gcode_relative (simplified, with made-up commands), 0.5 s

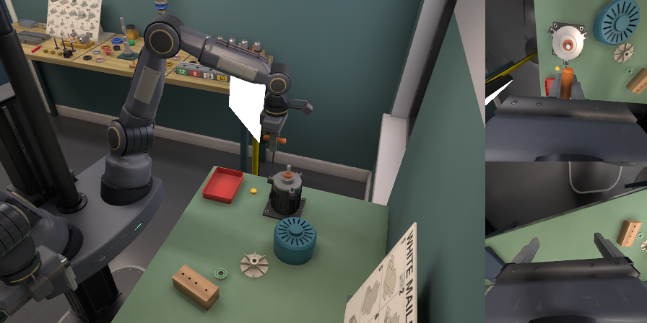R 318 -289 1082, 0 0 -100, 0 100 0, 110. L 444 416 1073, 1 0 -100, 21 -98 0, 15. Camera 841 -414 1751, -41 66 -63, 85 52 0

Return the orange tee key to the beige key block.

T2 G91 G1 X3.2 Y-45.0 Z14.4 A0.0 B-0.1 C-31.5 S0.0
